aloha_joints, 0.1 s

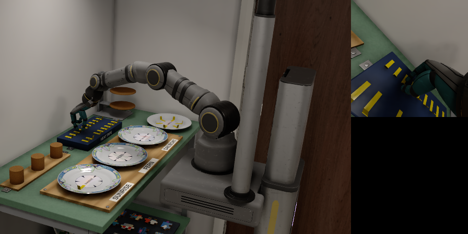R joints 20 64 2 49 11 39 -26, 658 -163 38, -14 0 -99, 99 0 -14, 5, tips 13 27 104, 13 52 106, 5 37 62. Torso joints 539. Base. Camera -238 1326 731, 30 -89 -34, -94 -34 8
[0.343, 1.120, 0.041, 0.862, 0.190, 0.688, -0.448, 0.07, 0.013, 0.027, 0.104, 0.013, 0.052, 0.106, 0.005, 0.037, 0.062, 0.539, 0.000, 0.000, 0.000]

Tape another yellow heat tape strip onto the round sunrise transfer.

[0.344, 1.129, 0.043, 0.861, 0.192, 0.678, -0.450, 0.07, 0.013, 0.027, 0.104, 0.013, 0.052, 0.106, 0.005, 0.037, 0.061, 0.539, 0.000, 0.000, 0.000]
